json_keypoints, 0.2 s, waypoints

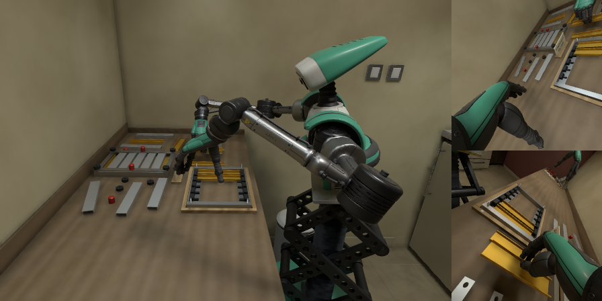R 559 -113 66, 0 1 -100, -26 97 1, 0, tips 15 41 124, 23 53 126, 6 53 126, -10 41 60, -21 40 54. L 398 399 214, -1 1 -100, -96 29 1, 96, tips 15 12 123, 21 -106 124, 4 -106 125, -13 -107 122, -28 -104 102. Base. Camera 176 1074 573, 21 -90 -38, -97 -24 3
{"right": {"points": [558.5, -113.6, 186.1, 561.2, -122.5, 66.1, 556.0, -103.2, 66.2], "thumb": [15.0, 40.6, 124.5], "index": [23.2, 53.0, 125.6], "middle": [5.9, 52.8, 125.5], "ring": [-9.8, 40.5, 60.0], "little": [-21.1, 40.0, 54.2]}, "left": {"points": [399.3, 398.8, 334.0, 342.6, 416.5, 214.6, 453.5, 382.5, 213.3], "thumb": [15.1, 12.0, 123.1], "index": [21.1, -105.7, 124.2], "middle": [4.0, -106.2, 125.3], "ring": [-12.5, -106.9, 121.5], "little": [-28.1, -104.4, 102.2]}, "base": [0.0, 0.0, 0.000]}

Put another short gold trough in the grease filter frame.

{"right": {"points": [533.8, -75.2, 203.9, 536.4, -84.0, 83.8, 531.2, -64.6, 84.0], "thumb": [17.1, 55.9, 119.3], "index": [21.6, 45.4, 122.7], "middle": [5.5, 45.8, 122.2], "ring": [-10.0, 40.6, 58.2], "little": [-21.0, 40.9, 52.6]}, "left": {"points": [398.8, 398.7, 333.5, 342.1, 416.4, 214.2, 453.0, 382.4, 212.8]}}
